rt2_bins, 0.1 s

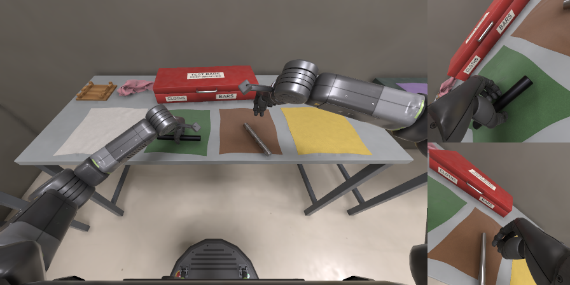R 518 -158 1030, 9 1 -100, 100 -1 9, 0, tips 15 58 116, 23 49 123, 5 42 117, -10 44 56, -22 42 51. L 545 148 875, 2 10 -99, -99 12 0, 38, tips 14 -21 124, 21 -75 125, 4 -73 125, -12 -74 122, -27 -75 109. Base. Head 0 49. Camera 85 0 1395, 64 0 -77, 0 -100 0

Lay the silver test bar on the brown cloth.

0 128 128 128 128 128 128 255 128 128 128 128 128 128 128 128 128 128 128 128 128 128 128 128 128 128 128 128 128 144 128 128 128 128 128 128 128 128 128 128 128 128 128 128 128 128 128 128 128 128
